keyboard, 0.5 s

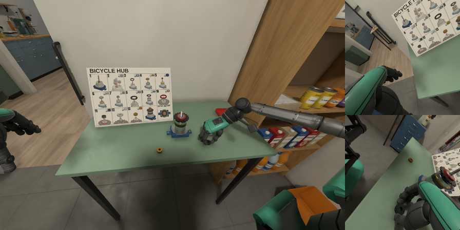R 202 433 367, 0 100 1, -99 0 -11, 21, tips 15 28 125, 24 63 125, 6 65 125, -10 40 66, -22 39 60. L -354 253 178, 0 100 0, 41 0 -91, 96, tips 15 12 123, 21 -106 124, 4 -106 125, -13 -107 122, -28 -104 102. Base. Camera 448, 3 61 79, 100 -6 0

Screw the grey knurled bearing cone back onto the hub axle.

R> x18 thumb 1 13 -5 index -1 -4 -2 middle 0 -5 -3 ring 0 0 -3 little 1 0 -3
